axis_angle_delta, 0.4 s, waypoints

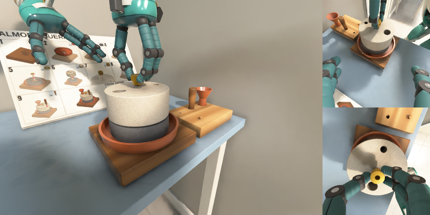R 479 104 962, 0 0 -100, -41 -91 0, 19, tips 0 -18 146, 12 17 146, -12 19 147. L 519 267 994, -17 -65 -74, -97 26 -1, 126, tips 0 76 146, 12 -74 147, -12 -75 146. Base. Head 8 22. Camera 195 13 1004, 92 13 -37, 14 -99 0

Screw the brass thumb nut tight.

right position: 0.1 -0.1 0.0; rotation: 0.00 0.00 -1.00 32.1; gripper: 0.4; thumb: 0.0 0.9 -0.3; index: 0.0 -0.6 -0.2; middle: 0.0 -0.8 -0.3
left position: 0.0 0.0 0.0; gripper: 12.6; thumb: 0.0 0.0 0.0; index: 0.0 0.0 0.0; middle: 0.0 0.0 0.0
base: 0.0 0.0 0.0
